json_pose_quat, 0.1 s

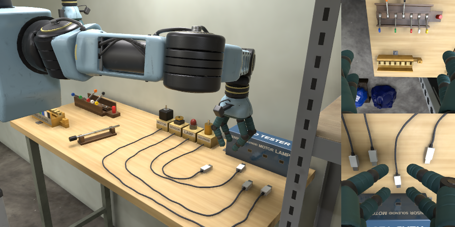R 424 -426 118, 0 1 -100, 1 100 1, 23, tips 19 -20 131, 19 19 131, -19 19 131, -19 -19 131. L 458 355 312, 0 0 -100, 0 -100 0, 112, tips 19 66 131, 19 -66 131, -19 -66 131, -19 66 131. Base. Camera -253 -794 496, 70 61 -37, 66 -75 0
{"right": {"position": [0.424, -0.426, 0.118], "rotation": [0.001, 0.003, 1.000, 0.004], "gripper": 0.023, "thumb": [0.019, -0.020, 0.131], "index": [0.019, 0.019, 0.131], "middle": [-0.019, 0.019, 0.131], "ring": [-0.019, -0.019, 0.131]}, "left": {"position": [0.458, 0.355, 0.312], "rotation": [0.001, 1.000, 0.000, -0.001], "gripper": 0.112, "thumb": [0.019, 0.066, 0.131], "index": [0.019, -0.066, 0.131], "middle": [-0.019, -0.066, 0.131], "ring": [-0.019, 0.066, 0.131]}, "base": [0.000, 0.000, 0.000]}

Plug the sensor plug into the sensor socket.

{"right": {"position": [0.404, -0.469, 0.082], "rotation": [0.001, 0.004, 1.000, 0.001], "gripper": 0.025, "index": [0.019, 0.021, 0.131], "middle": [-0.019, 0.021, 0.131], "ring": [-0.019, -0.021, 0.131]}, "left": {"rotation": [0.000, 1.000, 0.000, -0.001]}}
